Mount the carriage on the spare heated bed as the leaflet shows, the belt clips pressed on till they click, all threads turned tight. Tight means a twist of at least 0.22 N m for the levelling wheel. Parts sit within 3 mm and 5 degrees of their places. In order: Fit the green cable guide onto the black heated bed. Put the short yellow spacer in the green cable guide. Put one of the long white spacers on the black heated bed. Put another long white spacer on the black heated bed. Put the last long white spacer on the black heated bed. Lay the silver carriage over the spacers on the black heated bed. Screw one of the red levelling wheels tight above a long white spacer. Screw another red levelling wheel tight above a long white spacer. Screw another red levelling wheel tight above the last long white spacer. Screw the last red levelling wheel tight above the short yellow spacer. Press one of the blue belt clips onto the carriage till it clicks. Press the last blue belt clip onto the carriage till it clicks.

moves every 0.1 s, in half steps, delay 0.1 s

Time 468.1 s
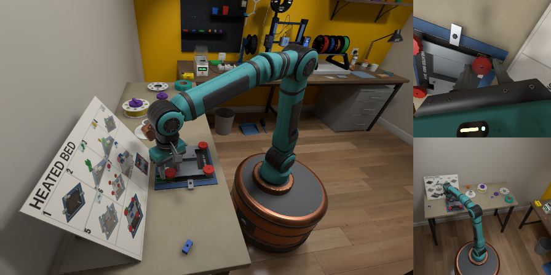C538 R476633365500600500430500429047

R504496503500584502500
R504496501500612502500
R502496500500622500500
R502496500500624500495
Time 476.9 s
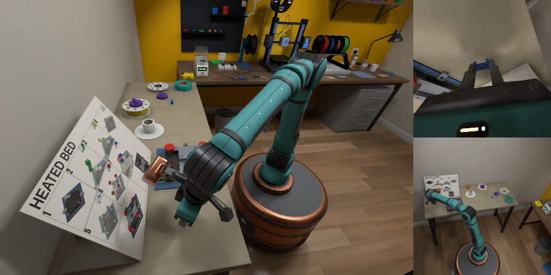C538 R493630325477597507467500406030

R484474653500464500500
R484474653500464500500
R484472653500466500500
R484474653502466502500
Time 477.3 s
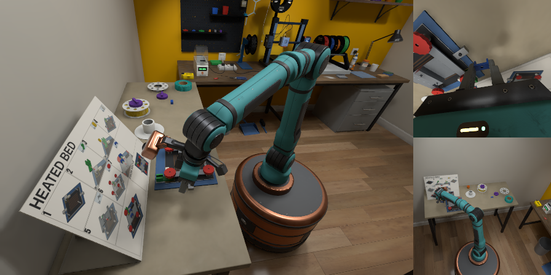C538 R489627349476597502487499401030

R484474649502466502500
R485476641502466500500
R488482621500472500500
R491492598500476500500
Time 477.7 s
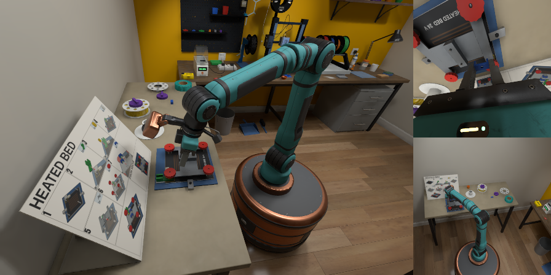C538 R486623373476597498507499400030

R496506564
R499518534
R500518514
R501512504
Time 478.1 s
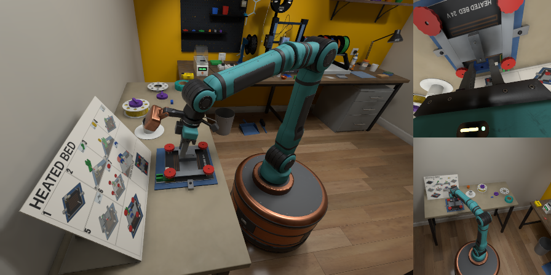C538 R485624383476597496515499401030

hold
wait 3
R500500502
R498502502
R498506502
